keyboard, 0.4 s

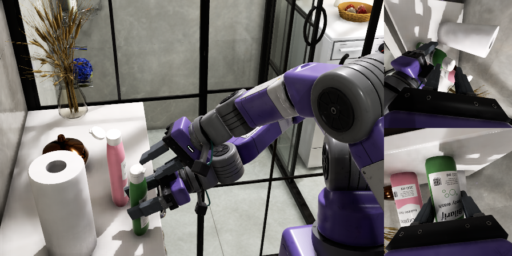R -128 708 749, -92 34 -19, 21 0 -98, 60. L -78 601 746, -76 65 11, -64 -76 10, 35. Camera 791, 0 56 83, 100 0 0

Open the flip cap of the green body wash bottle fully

R> x10 L> a25 f9 w2 e1
